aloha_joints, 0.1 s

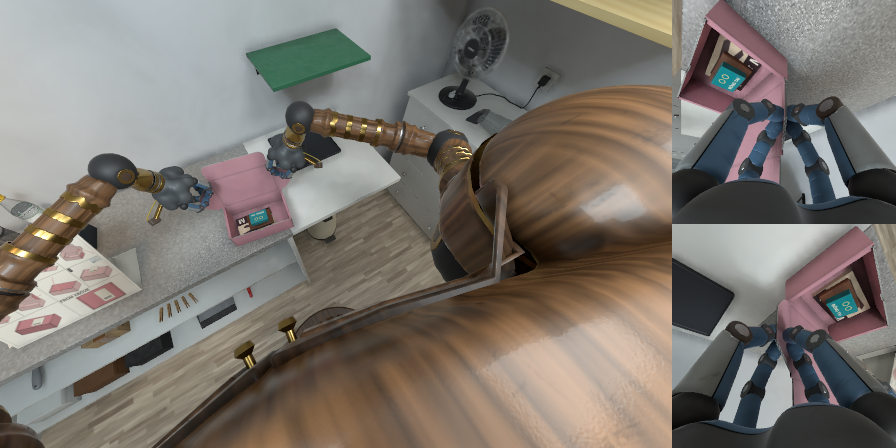R joints 55 62 -90 113 58 -76 -30, 696 -145 191, 32 28 -91, 1 95 30, 15, tips 0 -20 180, 11 -1 181, 3 15 179, -12 -1 179. L joints 51 69 -92 105 69 -69 -45, 724 137 190, 25 -34 -91, 18 94 -30, 5, tips 0 13 175, 11 1 173, 1 -11 174, -11 1 174. Torso joints 523. Base. Camera 93 -33 848, 40 -24 -88, -51 -86 0
[0.898, 1.201, -1.604, 1.837, 1.203, -1.200, -0.779, 0.03, 0.000, 0.013, 0.175, 0.011, 0.001, 0.173, 0.001, -0.011, 0.174, -0.011, 0.001, 0.174, 0.960, 1.090, -1.576, 1.977, 1.007, -1.327, -0.528, 0.08, 0.000, -0.020, 0.180, 0.011, -0.001, 0.181, 0.003, 0.015, 0.179, -0.012, -0.001, 0.179, 0.523, 0.000, 0.000, 0.000]

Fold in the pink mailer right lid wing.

[0.905, 1.112, -1.594, 1.948, 0.956, -1.289, -0.402, 0.00, 0.000, 0.003, 0.168, -0.005, 0.001, 0.162, -0.002, 0.005, 0.163, 0.005, -0.001, 0.163, 0.927, 1.031, -1.591, 2.059, 0.790, -1.435, -0.156, 0.00, 0.000, 0.000, 0.169, -0.014, 0.000, 0.162, 0.000, -0.011, 0.163, 0.014, 0.000, 0.163, 0.524, 0.000, 0.000, 0.000]
